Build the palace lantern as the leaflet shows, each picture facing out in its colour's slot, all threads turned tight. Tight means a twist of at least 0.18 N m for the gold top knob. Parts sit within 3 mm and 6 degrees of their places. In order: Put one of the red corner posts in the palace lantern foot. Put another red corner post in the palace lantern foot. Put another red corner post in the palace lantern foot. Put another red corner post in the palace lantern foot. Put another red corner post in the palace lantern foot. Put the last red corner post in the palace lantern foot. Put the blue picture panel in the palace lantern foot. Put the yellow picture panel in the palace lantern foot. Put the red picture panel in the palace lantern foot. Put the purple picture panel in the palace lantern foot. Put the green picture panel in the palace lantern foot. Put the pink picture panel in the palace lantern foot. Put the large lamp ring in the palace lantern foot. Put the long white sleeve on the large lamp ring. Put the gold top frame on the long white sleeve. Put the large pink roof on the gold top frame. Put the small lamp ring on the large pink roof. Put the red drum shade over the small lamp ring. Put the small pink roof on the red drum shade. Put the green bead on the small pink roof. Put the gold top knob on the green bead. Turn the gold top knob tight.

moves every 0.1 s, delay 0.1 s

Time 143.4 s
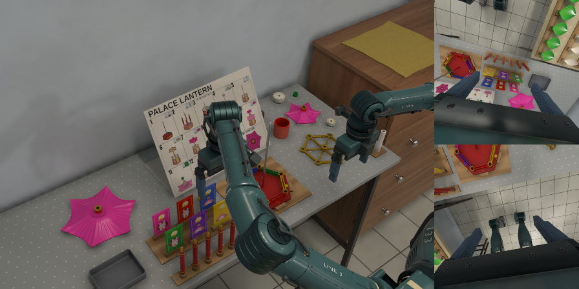C543 R594731471500600501580500560110e663689496 L508718442500600500420500440110e526674369

hold
B503498501
B511494504
B523487507
B535481511
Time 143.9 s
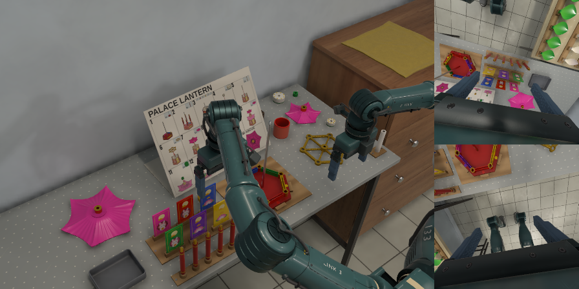C543 R593731474500600501579500561110e662689498 L508717443500600500421500439110e525674370

B544476514
B551472516
B556469517
B558468518
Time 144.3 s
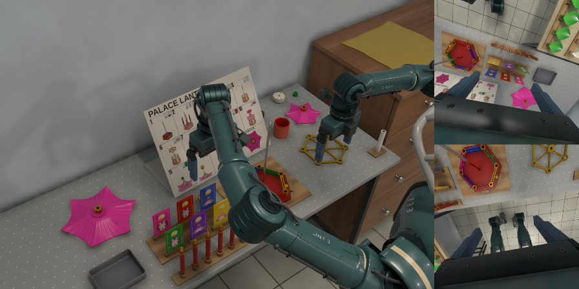C543 R585731493500600501577500564110e655689517 L502717459500600500423500436110e523674385

B557469518
B554471518
B548474516
B540478513
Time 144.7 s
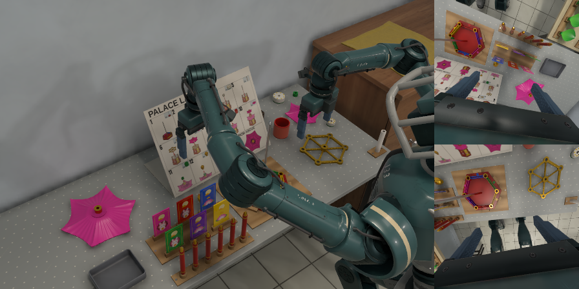C543 R575732517500600501573500568110e643689545 L493718479500600500427500432110e518674406

B530483509
B520489506
hold
hold
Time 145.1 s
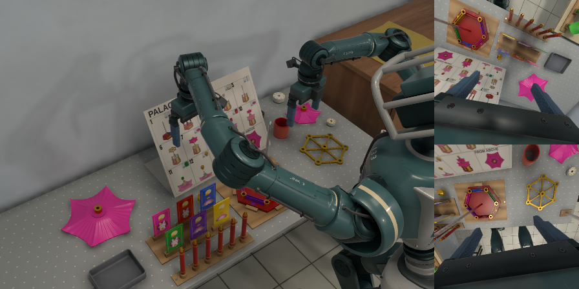C543 R570732528500600501572500570110e636689560 L489718488500600500428500430110e515674418

hold
hold
hold
hold
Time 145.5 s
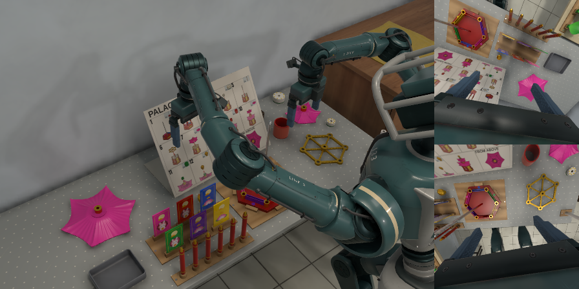C543 R570731528500600501572500570110e636689560 L489718488500600500428500430110e515674418

hold
R500503506500500500460 L504505497500499500460
R499507515501501501460 L510511493500497500460
R499513526502501502460 L517519486500495500460
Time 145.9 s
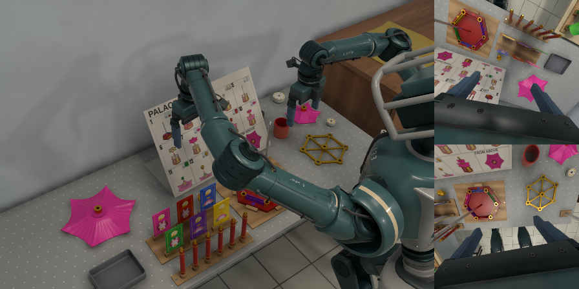C543 R570732529499600501572500570106e636689561 L490719487500600500429500429104e515674417

R498518536503502503465 L525526480500492500460
R497523548505503505500 L532534475500487500460e498508465
R496526556507504506500 L538539471500483499460e498512464
R496528561508504507500 L541542469500481499460e496521464
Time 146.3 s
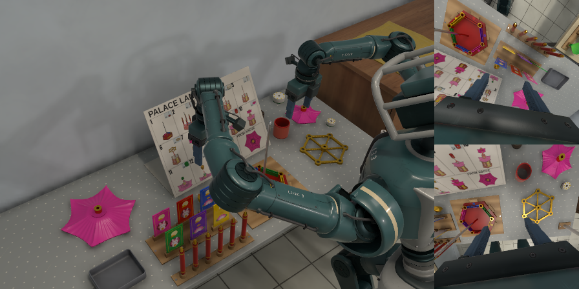C543 R569740546494600507574500567070e642694564 L501731478499600500440499420070e514677405

R496529561508504507500 L541542469499480499460e496524467
R497530561509505508500 L539541470499482499466
R498531562510506508500 L537538472500484499500e498526475
R498530562511505508500 L529531478500489500500
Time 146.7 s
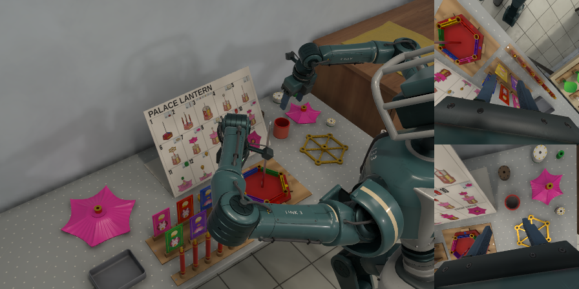C543 R568753572485597519579500562066e650701568 L518748465500600500464500407040e513686392

R498529562511505508500 L520525484500493500500
R499530562511505508500 L510519491499496499500
R499530562511506508500 L504514497
R499529561510505507500 L500509500
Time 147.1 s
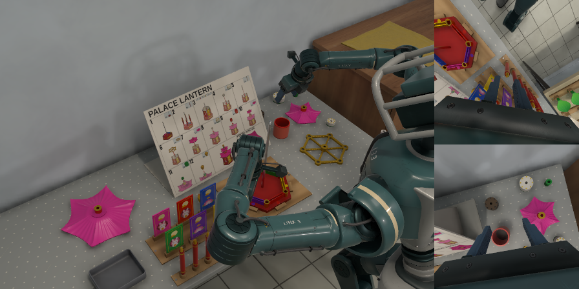C543 R568765598477591535583500556066e654709569 L526758459500600500473500404028e512693386

R499529561510504507500 L500506500
R499527557509504506500
R499526552507503505500 L500501500
R499523541505502503500
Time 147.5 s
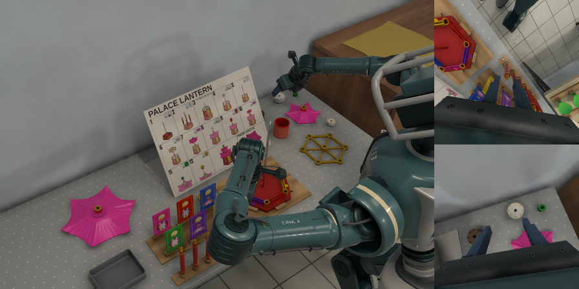C543 R568777623473584547586500550066e652716569 L526760459501600499473499404028e512693386

R499520528504502502500
R498515514
R498512505
R498508500500500501500
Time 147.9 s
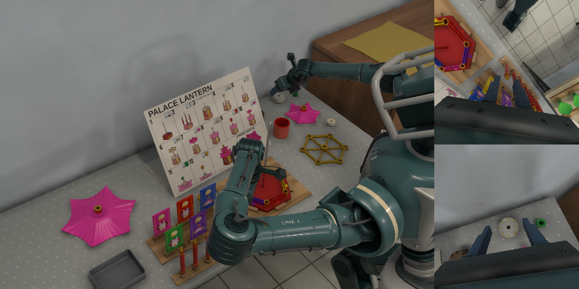C543 R568785633472581552587499549066e646723567 L526760459501600499473500404028e512693386

R499505500
R500503500
hold
hold
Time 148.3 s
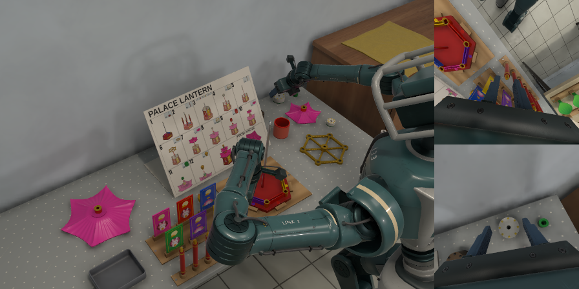C543 R567787633471581552587500549066e645724567 L526760459501600499473500404028e512693386

hold
L500507500
L500515499e497512499
L500524499500500501500
L500528499
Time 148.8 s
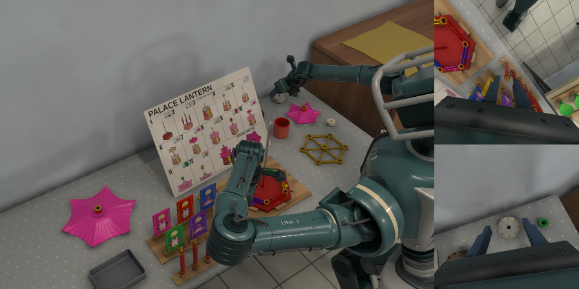C543 R568787633471581552587500549066e645724567 L526763459501600499473500404028e511695386

L500526499
L500519499
L500510500
hold
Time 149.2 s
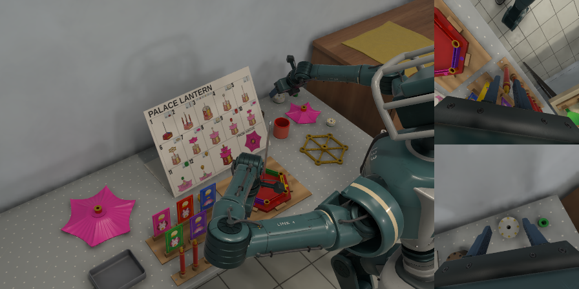C543 R568787633471581552587500549066e645724567 L526773459500600499473499404028e510699388

hold
L500499500501501500472
hold
L500500500500500500500
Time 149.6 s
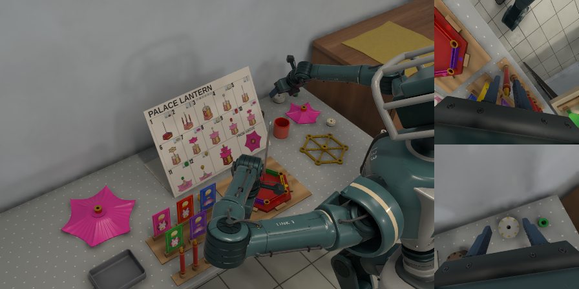C543 R568787633471581552587500549066e645724567 L526774459500600500473500404027e510700388

hold
hold
hold
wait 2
L500493500
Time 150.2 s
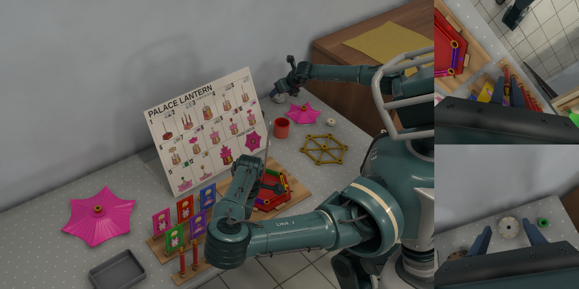C543 R568787633471581552587500549066e645724567 L526774459500600500473500404012e510700388

L500485501
L502478505
L506475512
L516477525
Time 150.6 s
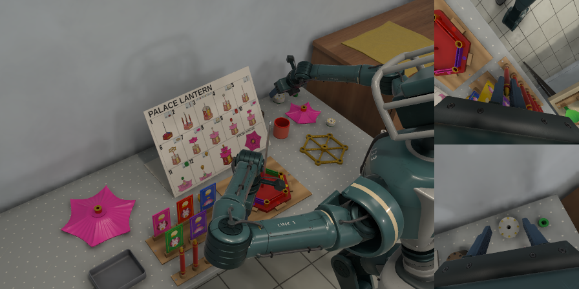C543 R568787633471581552587500549066e645724567 L526769460500600500473500404012e510698388

L527482538
L536487546
L542490549
L543493550e508481568
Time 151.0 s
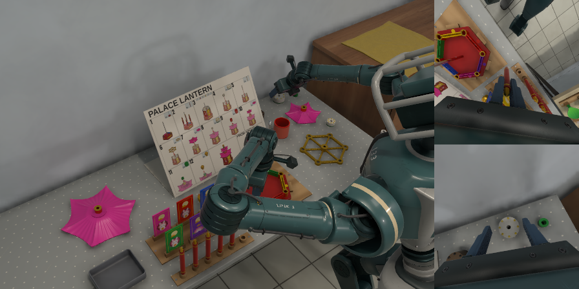C543 R568787633471581552587500549066e645724567 L536761474500600499473499404012e508690406

L541495551e514484567
L537496554e518490565
L532497557501500500500e522497562
L521499559e523503555
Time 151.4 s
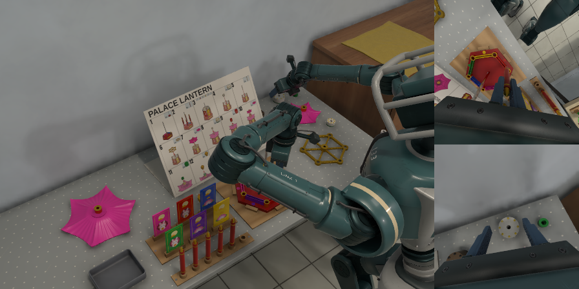C543 R568787633471581552587500549066e645724567 L554758495500600499473499404012e514684434

L511502556e521508546
L501506544e515511533
L496511530e510510521
L494513516
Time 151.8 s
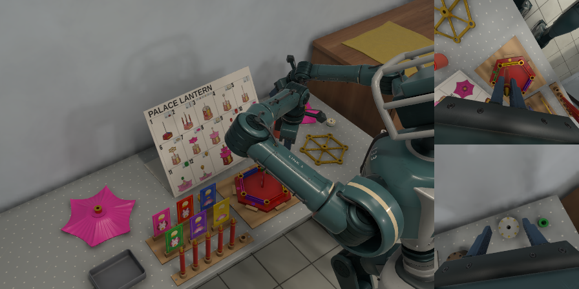C543 R568787633471581552587500549066e645724567 L560759517500600499473499404012e522686454

L496512506
L498509501
L499506500
hold
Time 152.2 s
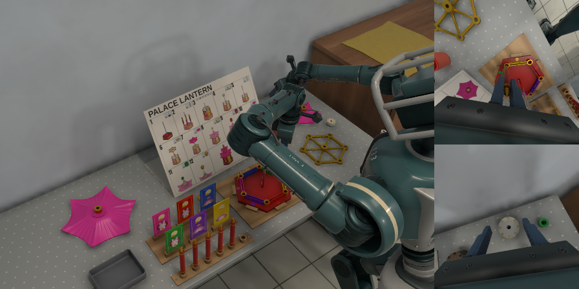C543 R567787633471581552587500549066e645724567 L559764521500600500473500404012e524689457

hold
hold
L502504499
L504508499
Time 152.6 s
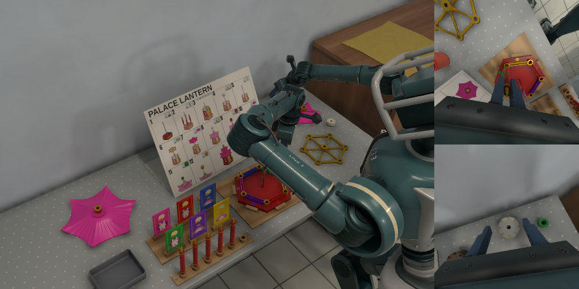C543 R568787633471581552587500549066e645724567 L559764521500600500472500404012e523690457

L503512500
L501513500
L500513500
L500510500
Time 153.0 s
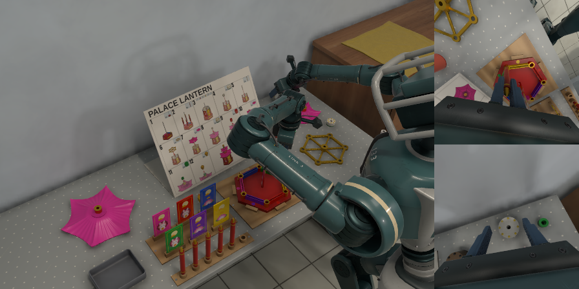C543 R568787633471581552587500549066e645724567 L560769521500600500472500404012e523692458

L500506500
hold
L500502500
hold
L500502500500500500513
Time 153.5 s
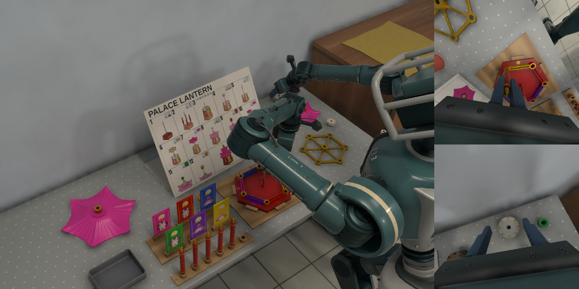C543 R568787633471581552587500549066e645724567 L560771521500600500473500404012e523693459

hold
hold
hold
hold
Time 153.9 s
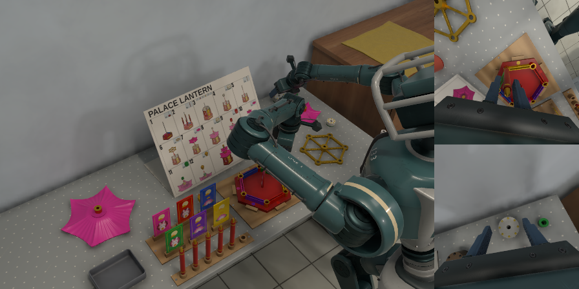C543 R568787633471581552587500549066e645724567 L560772521500600500473500404025e523693459

hold
hold
L500493500
L500485500
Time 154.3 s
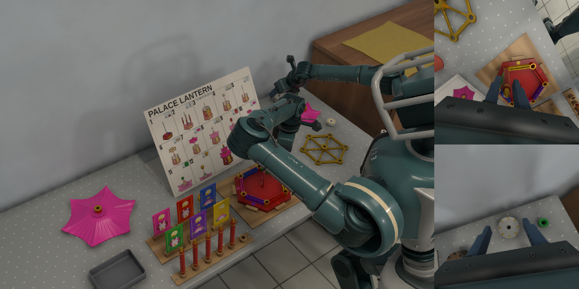C543 R568787633471581552587500549066e645724567 L560772521500600500473500404025e523693459

L500476500
L500471499500500500503e501485494
L501469496e501482492
L502471489e499483488
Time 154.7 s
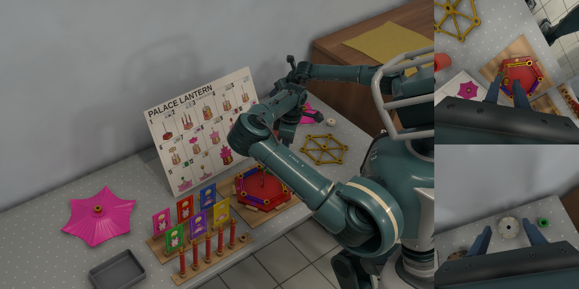C543 R568787633471581552587500549066e645724567 L560761521500600500472500404029e524689457

R500500500 L500478474e492485478
L498485458e485487466
L489491447e479491453
L480495443e478496445
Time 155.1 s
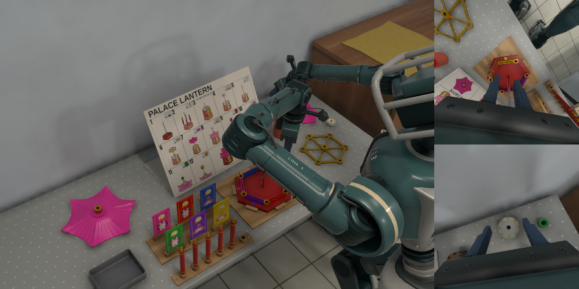C543 R568787633471581552587500549066e645724567 L559753508500600501472500404028e520682448

L470497443499500499500e478502437
L464499446e481508434
L458500448e486513432
L455501450e491519432
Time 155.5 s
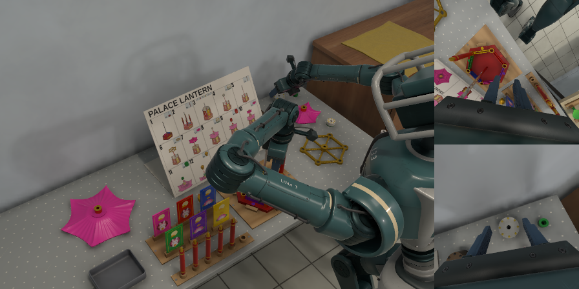C543 R568787633471581551587500549066e645724567 L546751485500600501473501404028e511683423

L455502452e498521434
L455505453e503524437
L458507456e507525444
L463509459499500500500e510524452
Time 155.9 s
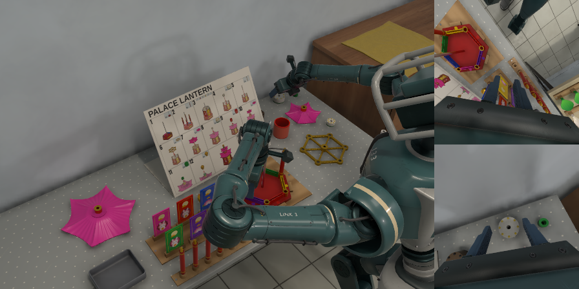C543 R568787633471581552587500549066e645724567 L527752465501600501473501404028e510691395

L473512467
L482514477
L491514488
L497512496
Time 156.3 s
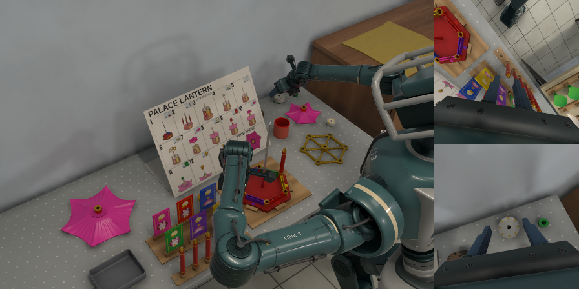C543 R568787633471581552587500549066e645724567 L517757453501600500473500404028e514700378

L499508500
L500506500
hold
hold
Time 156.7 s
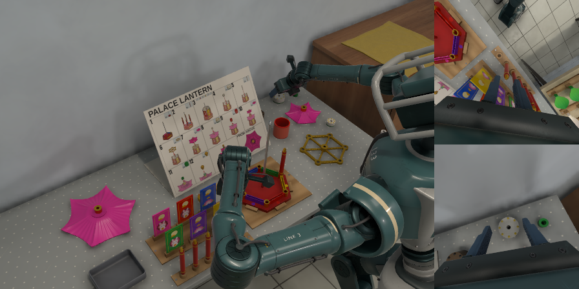C543 R568787633471581552587500549066e645724567 L517760453500600500473500404028e514702378

hold
L500507500
L500515500
L500524500
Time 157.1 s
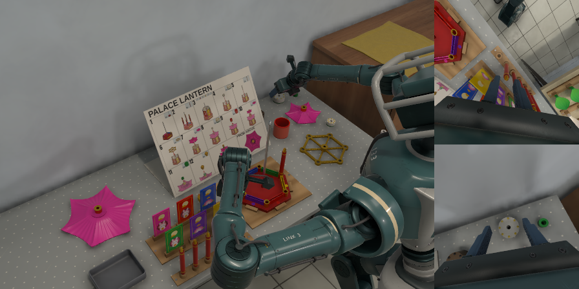C543 R568787633471581552587500549066e645724567 L517762453500600500473500404028e514702378

L500528500
L500526500
L500519500
L500510500
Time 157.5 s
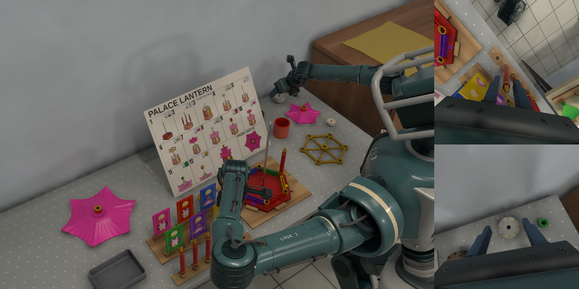C543 R568787633471581552587500549066e645724567 L517773453500600499473500404028e513705379

hold
hold
L500500500500500500471
hold
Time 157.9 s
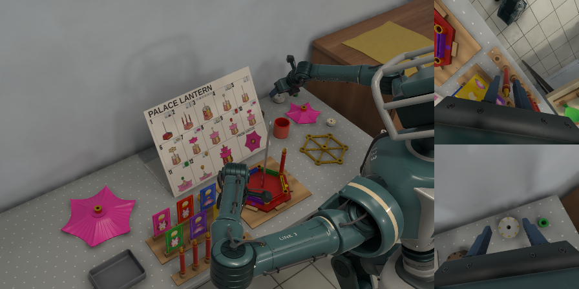C543 R568787633471581552587500549066e645724567 L517774453500600500473500404028e513705379

hold
hold
hold
hold
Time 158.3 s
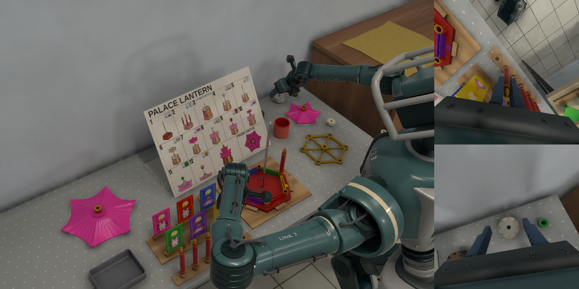C543 R568787633471581552587500549066e645724567 L517775453500600500473500404012e513705379

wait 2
L500493500
L500485501
L501475504e500491503
L503468510e498485508
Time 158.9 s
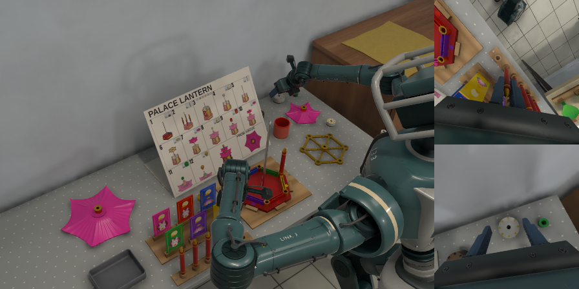C543 R568787633471581552587500549066e645724567 L517770453500600500473500404012e513705378

L505463525e493478523
L508463539e490473539
L510467549e490472550
L511470554500501500500e494472555
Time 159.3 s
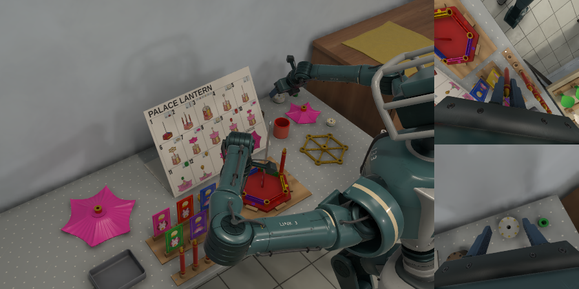C543 R568787633471581552587500549066e645724567 L520755465500600499473499404012e511696388

L512475556501503500500e498476556
L513478558501505500500e503479558
L515483559501507500500e506484559
L517487560501508500500e510489559
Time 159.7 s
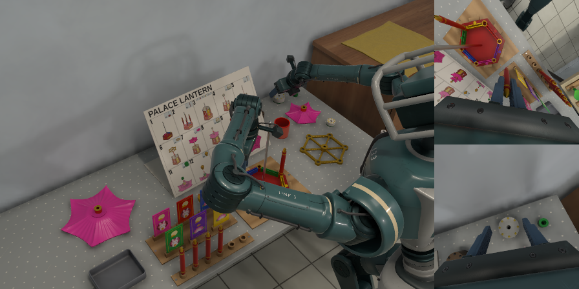C543 R568787633471581552587500549066e645724567 L525745489500600499468499405012e510686412

L518493559501508500500e513494558
L520499558501507500500e517499558
L522509556501507500500e519505556
L522520552501507500500
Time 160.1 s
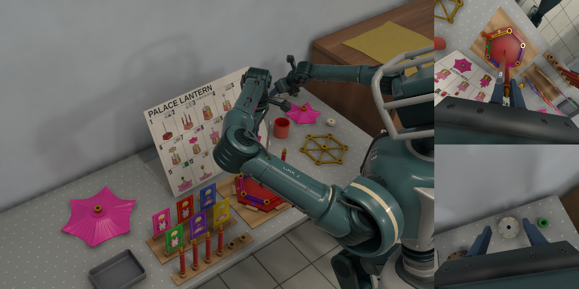C543 R568787633471581552587500549066e645724567 L534743513501600500458500409012e515683437

L518531541501506501500
L512538528501505501500
L506536514500504500500
L502530506
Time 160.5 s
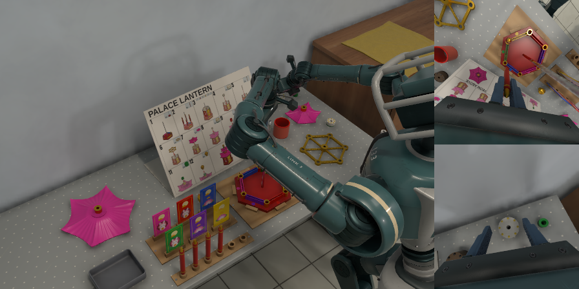C543 R568787633471581552587500549066e645724567 L541756529500600500450500413012e522689455

L500521502501501500500
L499514500e499503500
L499508499
L500505499
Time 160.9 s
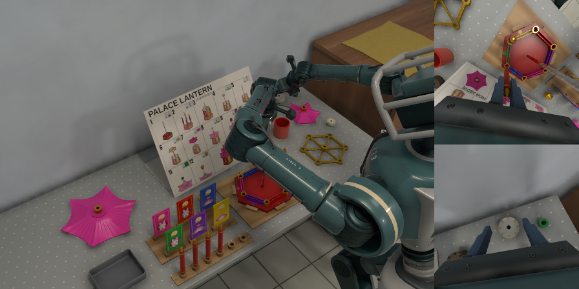C543 R568787633471581552587500549066e645724567 L541764530500600500449500414012e522694458

L500503500
hold
L500500500
hold
L500501500
L500504499
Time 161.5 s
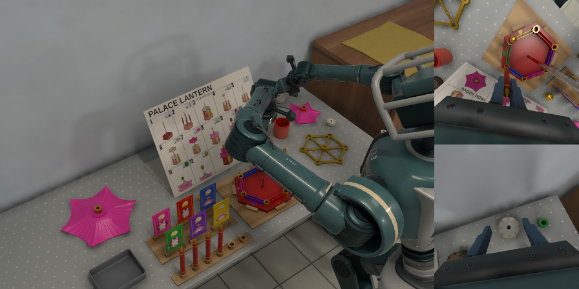C543 R568787633471581552587500549066e645724567 L541765529500600500449501414012e522694458

L501508499
L501511499
L501512499
L500512500
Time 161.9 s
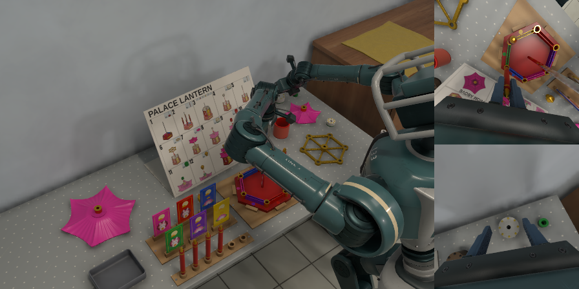C543 R568787633471581552587500549066e645724567 L542768529501600500449501414012e522696458

L499511500
hold
L500502500500500501500
hold
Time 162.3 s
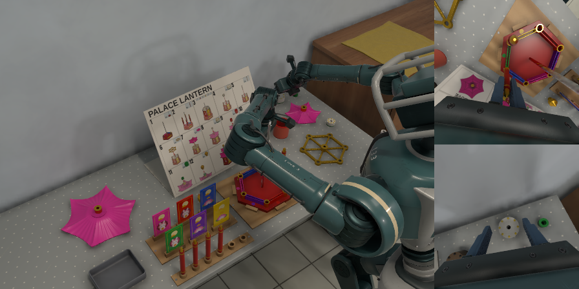C543 R568787633471581552587500549066e645724567 L542772529501600500449501414012e521698458

hold
L499500500500500500513
hold
L500500500
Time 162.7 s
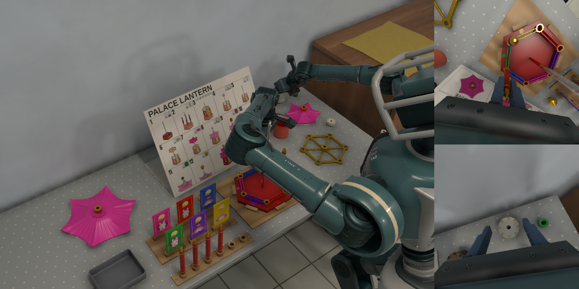C543 R568787633471581552587500549066e645724567 L542772529500600500449500414016e522698458

hold
hold
hold
hold
L500493500
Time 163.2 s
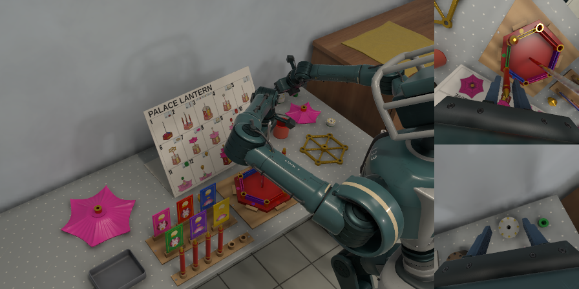C543 R568787633471581552587500549066e645724567 L542772529500600500449500414025e522698458

L500485500
L500475500
L500469499500500500503e502483496
L497468496500499500500e500482492
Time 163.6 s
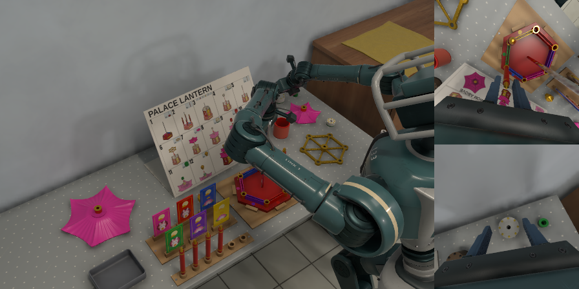C543 R568787633471581552587500549066e645724567 L542764529500600500449500414025e522696458

L492473488e495486486
L484480474499498500500e487488473
L476486459499497500500e480490458
L474492447500495499500e477492446
